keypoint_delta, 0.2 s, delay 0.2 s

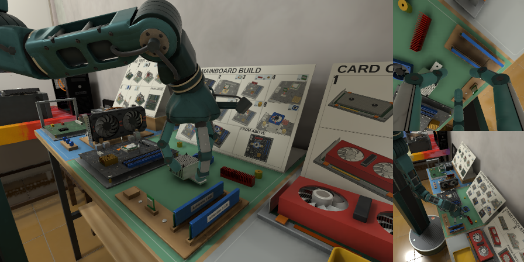R -11 180 364, -1 100 -1, -63 -1 -77, 50, tips 0 -33 152, 29 17 153, -28 16 153. Base. Camera 1060, -1 29 96, 100 2 0

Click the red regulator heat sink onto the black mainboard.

R572516551500499498505500505t500500500i501500500m500500500 B500500500
